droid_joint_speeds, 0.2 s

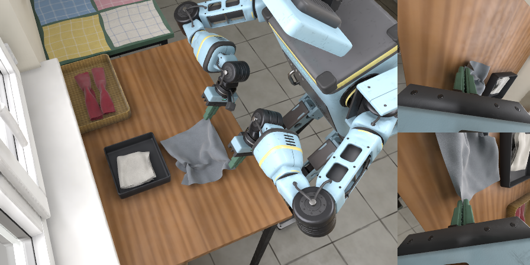R joints 99 33 -90 135 44 -98 9, 405 -101 72, 44 1 -90, 90 -1 44, 2. L joints 110 34 -101 135 47 -91 15, 406 110 69, 44 0 -90, 90 0 44, 2. Torso joints 379. Base. Camera 751 629 1148, -22 -52 -83, -92 39 0

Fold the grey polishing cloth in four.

[-0.18, -0.05, -0.18, 0.21, -0.18, -0.12, 0.25, 1.00, -0.20, -0.07, -0.14, 0.21, -0.20, -0.18, 0.27, 1.00, 0.000, 0.000, 0.000, 0.00]
